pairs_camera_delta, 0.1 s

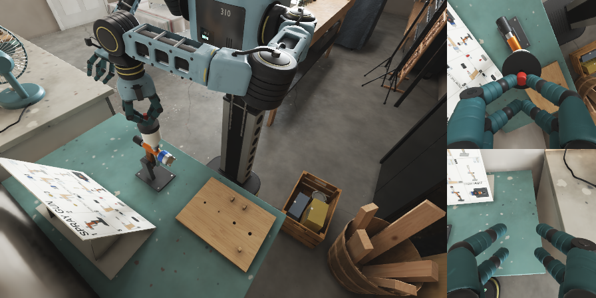R -532 -304 886, -46 88 15, -79 -48 39, 36, tips 19 -26 131, 19 26 131, -19 26 131, -19 -26 131. L -214 -86 583, -3 65 76, 90 -30 30, 8, tips 19 12 130, 19 -12 130, -19 -6 128, -19 6 128. Base. Camera 1559, 4 -66 -75

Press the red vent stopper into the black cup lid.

R: position x=+1 y=+0 z=+0 rotation rx=+0.0 ry=-0.1 rz=+0.0 grip=+1 thumb thumb_x=+0 thumb_y=+0 thumb_z=+0 index index_x=+0 index_y=+0 index_z=+0 middle middle_x=+0 middle_y=+0 middle_z=+0 | L: position x=+0 y=+3 z=+4 rotation rx=+0.0 ry=-0.3 rz=+0.2 grip=-8 thumb thumb_x=+0 thumb_y=-12 thumb_z=-5 index index_x=+0 index_y=+18 index_z=-9 middle middle_x=+0 middle_y=+12 middle_z=-6 ring ring_x=+0 ring_y=-12 ring_z=-6 | base forward=+0 left=+0 turn_left=+0.0
